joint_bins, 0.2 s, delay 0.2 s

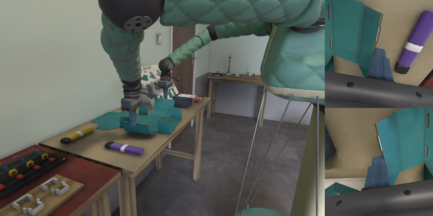R joints 88 50 -115 111 78 -66 65, 686 -243 866, 0 0 -100, 1 100 0, 0. L joints 88 47 -115 110 79 -66 66, 690 213 865, 0 0 -100, 1 100 0, 0. Torso joints 764. Base. Camera 296 978 1202, 31 -90 -30, -95 -32 0

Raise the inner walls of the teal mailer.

132 116 129 129 132 126 139 0 130 116 132 128 131 124 138 0 127 128 128 128
